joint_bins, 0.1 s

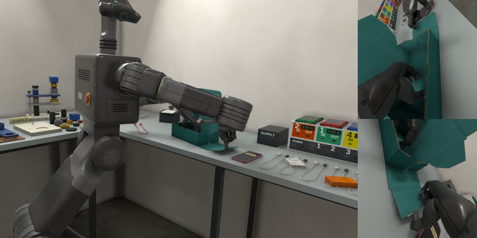R joints 70 51 -86 106 48 -43 18, 511 -166 18, 22 -10 -97, 69 72 9, 31, tips 13 14 108, 16 77 108, 6 43 74, -10 41 66, -22 39 60. L joints 56 35 -61 99 55 -68 -2, 499 102 20, 6 16 -98, -58 81 10, 31, tips 15 -23 125, 21 -69 124, 3 -70 125, -13 -70 122, -27 -72 109. Torso joints 305. Base. Camera -406 -1064 395, 57 80 -19, 82 -57 5

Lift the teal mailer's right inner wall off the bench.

132 126 130 131 132 121 129 74 129 128 128 128 128 128 128 128 128 128 128 128 128 128 128 128 128 128 128 128 128 128 120 128 128 128 128 128 128 128 128 128 128 128 128 128 128 128 128 128 128 128
